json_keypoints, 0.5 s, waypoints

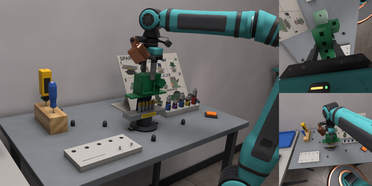R 410 227 228, 0 0 -100, -99 -11 0, 46. Camera -465 864 474, 79 -54 -29, -55 -83 7
{"arm": {"points": [410.0, 227.2, 348.2, 443.0, 230.5, 228.2, 377.5, 223.5, 228.1]}}

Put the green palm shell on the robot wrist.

{"arm": {"points": [410.1, 227.3, 327.7, 438.0, 230.0, 207.8, 382.8, 224.1, 207.7]}}
